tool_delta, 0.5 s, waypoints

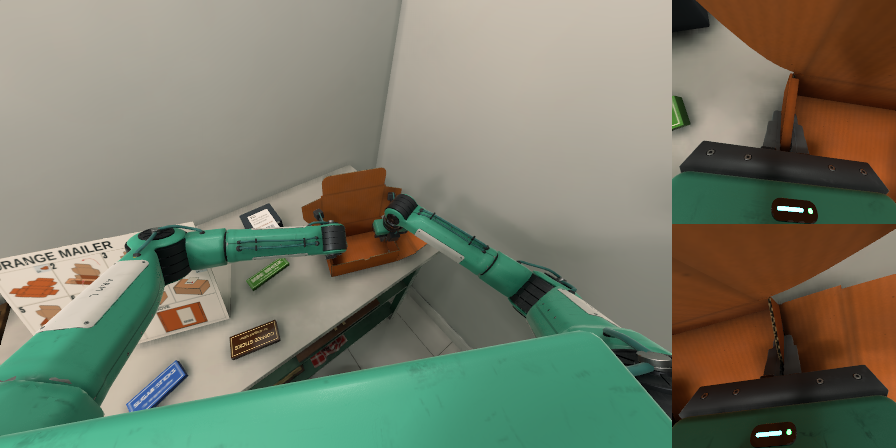R 176 656 506, -4 96 26, 98 -1 18, 2. L -39 647 457, -14 86 48, 97 2 25, 9. Base. Head -9 49. Camera 673, 0 75 66, 100 0 0

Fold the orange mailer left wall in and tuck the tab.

R480498499496499517498 L515502512493500517491 B500500500
